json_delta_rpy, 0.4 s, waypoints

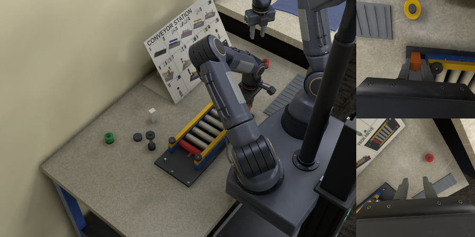R 429 -381 217, 0 0 -100, -55 -84 0, 34. L 299 -145 73, 0 0 -100, -1 100 0, 23. Base. Camera -293 905 1447, 43 -47 -77, -76 -65 -3

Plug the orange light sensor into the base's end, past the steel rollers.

{"right": {"position": {"x": 0.0, "y": 0.2, "z": -0.1}}, "left": {"position": {"x": 0.8, "y": 0.9, "z": -13.5}, "rotation": {"roll": -0.1, "pitch": -0.1, "yaw": 0.0}, "grip": 0.00}, "base": {"forward": -0.1, "left": 0.0, "turn_left": 0.0}}
